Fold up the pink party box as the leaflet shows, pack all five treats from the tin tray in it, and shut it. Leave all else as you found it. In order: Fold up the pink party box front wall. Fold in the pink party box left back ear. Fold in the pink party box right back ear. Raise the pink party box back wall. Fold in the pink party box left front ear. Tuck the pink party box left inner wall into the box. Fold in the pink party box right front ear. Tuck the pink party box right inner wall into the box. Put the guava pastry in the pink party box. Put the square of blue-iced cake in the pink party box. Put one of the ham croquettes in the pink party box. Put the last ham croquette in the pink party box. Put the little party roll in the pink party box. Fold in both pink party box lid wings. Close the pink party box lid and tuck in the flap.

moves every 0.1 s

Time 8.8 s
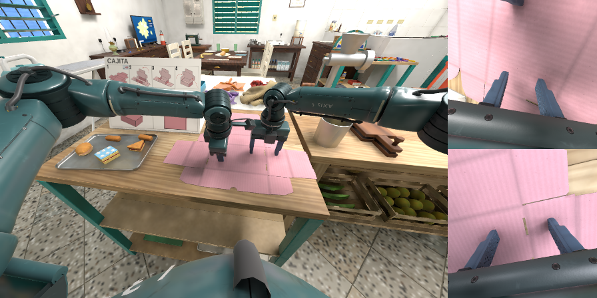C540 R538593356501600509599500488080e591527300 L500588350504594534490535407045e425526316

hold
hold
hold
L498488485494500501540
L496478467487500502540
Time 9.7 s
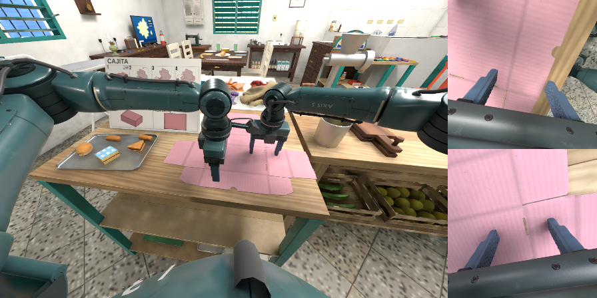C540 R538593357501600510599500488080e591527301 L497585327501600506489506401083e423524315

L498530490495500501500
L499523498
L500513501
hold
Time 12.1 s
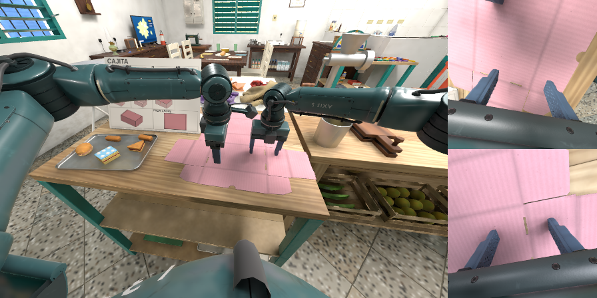C540 R538593357501600510599500488080e591527300 L498577342502598520488520403070e424522314

L503501520515500498482e497495498
L502507516510500499500
L502512510504500499489
L501518510
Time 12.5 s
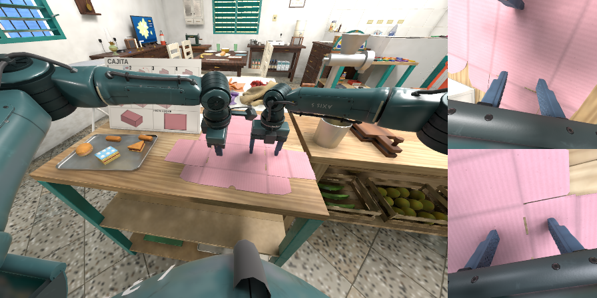C540 R538593357501600510599500488080e590527301 L499580348504594534488534407045e423522314

L501520512
L501517509
L501513505
L501510502
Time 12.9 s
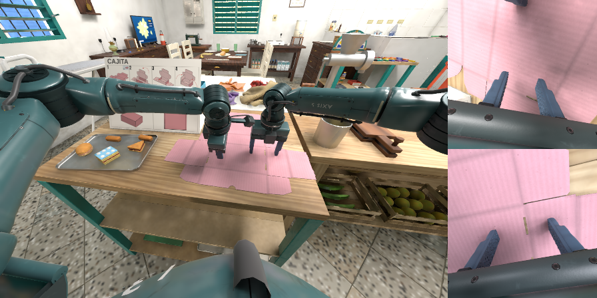C540 R538593357501600510599500488080e591527300 L499586352504594534488535407045e424526315

L500509502
hold
hold
hold
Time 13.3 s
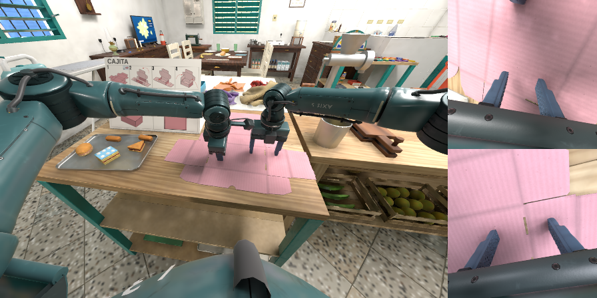C540 R538593357501600510599500488080e591527300 L499588352504594534488535407045e424527316

L498488485494500501540
L496478467488500502540
L494485452484500502539e494488495
L493501445481500503500e494496497
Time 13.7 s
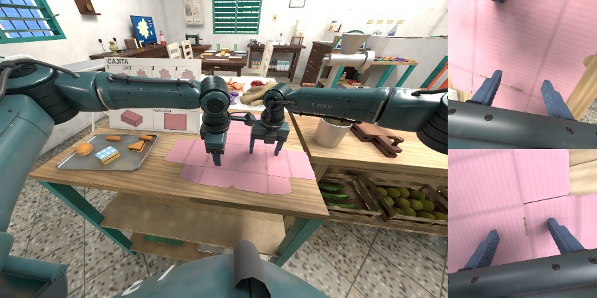C540 R538593357501600510599500488080e591527301 L498582339503598521488521403069e422523314

L494517456484500503500e495506500
L497528475491500501500
L498529490495500501500
L499523498
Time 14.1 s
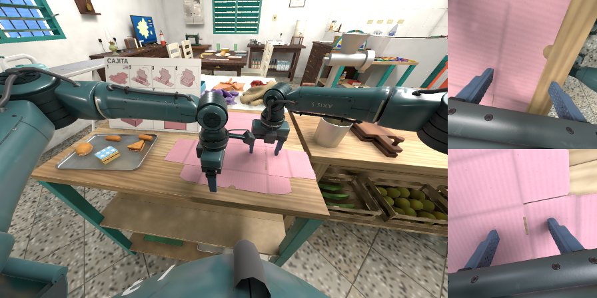C540 R538593357501600510599500488080e591527300 L496591325500600505488505401090e422527315

L501513501
L501508501500500500500
hold
hold
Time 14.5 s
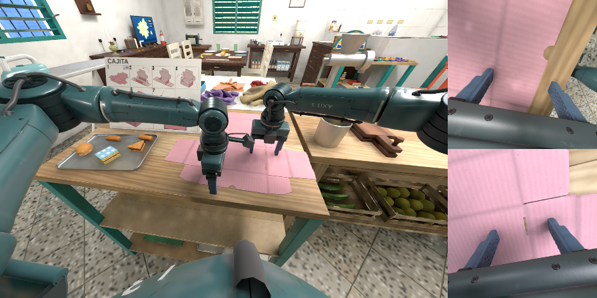C540 R538593357501599510599500488080e591527301 L496592326500600504487504401090e422528315

L500504512501502500500
L500501521502503500500
L500501523
L501501516
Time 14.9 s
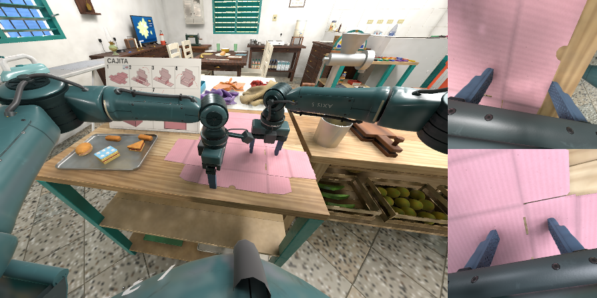C540 R538593357501599510599500488080e591527301 L496592330500600503484503401092e422529315

L501501512
hold
L502498509
L502494510
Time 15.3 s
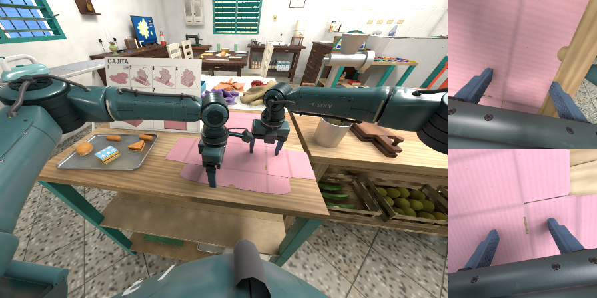C540 R538593357501599510599500487080e591527301 L496592332499600503484503401093e423529316

L503490510
L503488510
L504487511
L504487513
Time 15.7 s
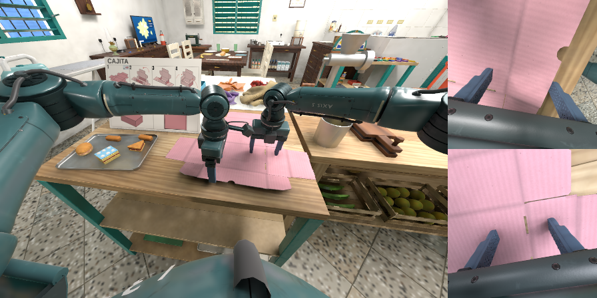C540 R538593357501599510599500488080e591527301 L496588333499600503484503401093e423527315

L505485516504499498500e500490498
L505485519506499498500e501488498
L504487517507499498500
L503487517508499498488
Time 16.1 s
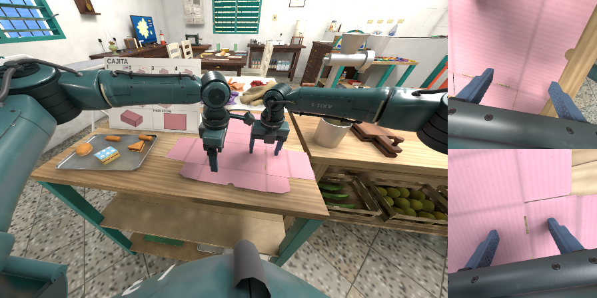C540 R538593357501599510599500488080e590527300 L497581339501599510484510402090e424523314

L503489517508500498500
L503491517509500499477
L503495519513500498500
L503501520515500497482
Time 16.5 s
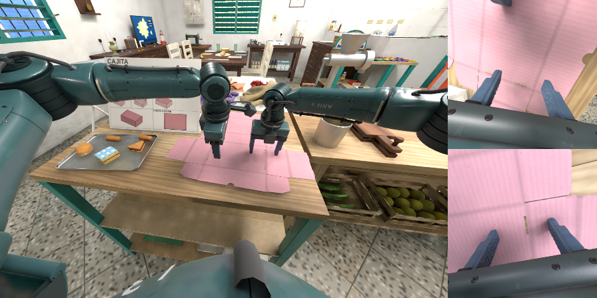C540 R538593357501599510599500488080e590527300 L498577346504597525485525404065e423521314

L503507515510500498500
L502512510503500500489
L502518510
L502521512500500500500
